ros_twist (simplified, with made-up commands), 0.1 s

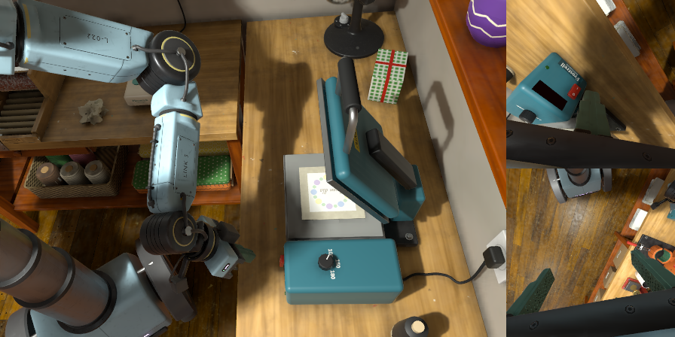R 356 13 1338, 0 0 -100, 0 100 0, 110. L 340 453 839, 19 50 -85, -98 -1 -22, 0. Camera 618 375 1591, -50 22 -84, 54 84 -10

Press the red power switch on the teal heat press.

right_twist: {linear: {x: 0.000, y: 0.000, z: 0.000}, angular: {x: 0.00, y: 0.00, z: 0.00}}
right_gripper: {position: 0.110}
left_twist: {linear: {x: 0.002, y: 0.004, z: -0.002}, angular: {x: 0.00, y: 0.00, z: 0.00}}
left_gripper: {position: 0.000}
